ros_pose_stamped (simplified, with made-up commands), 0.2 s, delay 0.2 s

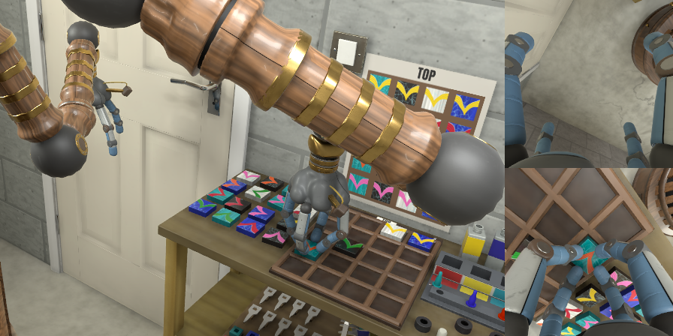R 567 -284 839, 0 0 -100, -13 99 0, 31, tips 0 -26 178, 27 -1 179, 0 25 179, -27 -1 179. L 519 434 854, 0 0 -100, 0 -100 0, 195, tips 0 110 179, 110 0 179, 0 -110 179, -110 0 179. Base. Camera -280 -710 1461, 73 52 -44, 61 -78 10
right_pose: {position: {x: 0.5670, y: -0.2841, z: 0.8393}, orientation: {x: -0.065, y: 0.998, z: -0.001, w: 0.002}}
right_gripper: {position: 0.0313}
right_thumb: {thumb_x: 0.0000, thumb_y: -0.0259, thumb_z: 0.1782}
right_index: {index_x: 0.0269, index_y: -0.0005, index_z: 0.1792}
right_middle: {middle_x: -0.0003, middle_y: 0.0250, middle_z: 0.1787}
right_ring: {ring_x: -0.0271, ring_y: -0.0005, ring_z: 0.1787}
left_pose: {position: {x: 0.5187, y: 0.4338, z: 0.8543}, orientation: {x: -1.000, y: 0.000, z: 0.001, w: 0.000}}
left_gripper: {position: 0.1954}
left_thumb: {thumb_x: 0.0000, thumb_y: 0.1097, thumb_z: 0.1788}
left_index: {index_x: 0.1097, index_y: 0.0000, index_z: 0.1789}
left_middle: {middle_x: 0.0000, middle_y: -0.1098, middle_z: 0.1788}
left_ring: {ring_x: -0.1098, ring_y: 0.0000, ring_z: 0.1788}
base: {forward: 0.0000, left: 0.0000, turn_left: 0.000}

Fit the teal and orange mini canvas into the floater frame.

right_pose: {position: {x: 0.5673, y: -0.2836, z: 0.8400}, orientation: {x: -0.065, y: 0.998, z: -0.001, w: 0.002}}
right_gripper: {position: 0.0459}
right_thumb: {thumb_x: 0.0000, thumb_y: -0.0335, thumb_z: 0.1789}
right_index: {index_x: 0.0336, index_y: -0.0004, index_z: 0.1787}
right_middle: {middle_x: -0.0003, middle_y: 0.0338, middle_z: 0.1788}
right_ring: {ring_x: -0.0337, ring_y: -0.0005, ring_z: 0.1789}
base: {forward: 0.0001, left: 0.0001, turn_left: 0.000}
